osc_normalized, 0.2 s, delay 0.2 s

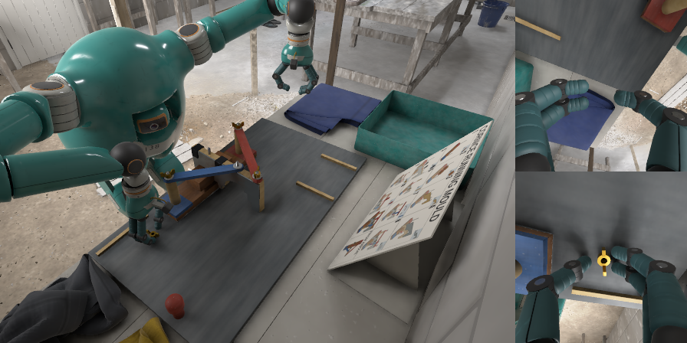R 350 -234 29, 0 -3 -100, 28 -96 3, 25, tips 0 -21 145, 12 21 147, -12 21 147. L 428 305 204, 0 -1 -100, -94 -35 1, 28, tips 0 24 129, 12 -22 131, -12 -22 131. Base. Camera 871 -473 686, -45 59 -67, 81 59 -2

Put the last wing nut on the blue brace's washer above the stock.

[0.000, 0.000, 0.000, 0.000, 0.000, 0.000, 0.74, 0.000, 0.000, 0.000, 0.000, 0.000, 0.000, 0.000, 0.000, 0.000, 0.000, 0.000, 0.000, 0.000, 0.000, 0.000, 0.54, 0.000, 0.000, 0.000, 0.000, 0.000, 0.000, 0.000, 0.000, 0.000, 0.000, 0.000, 0.000]
